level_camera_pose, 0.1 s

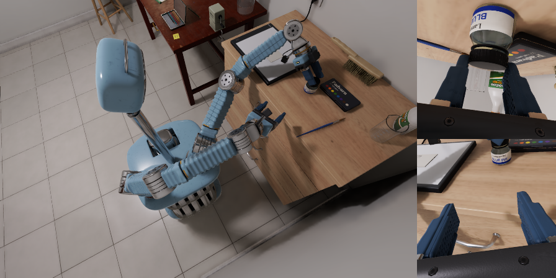R 202 667 426, 65 30 70, 74 0 -68, 72. L 402 673 580, 52 64 -57, 74 0 67, 43. Camera 745, -8 90 42, 100 8 0
R551667357565530570574500432072 L600668395552564443574500567043

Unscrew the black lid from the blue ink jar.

L600668395551564443574500567033
